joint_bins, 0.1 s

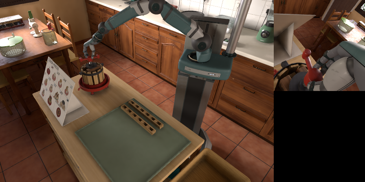R joints 76 48 72 21 19, 264 -698 1085, 21 0 -98, -2 -100 0, 25, tips 15 26 124, 22 67 126, 4 65 125. Torso joints 748. Base. Camera 1173 113 1715, -70 -34 -63, -43 90 -2

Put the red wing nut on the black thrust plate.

128 129 127 130 132 27 128 128 128 128 128 128 128 128 128 128 128 128 128
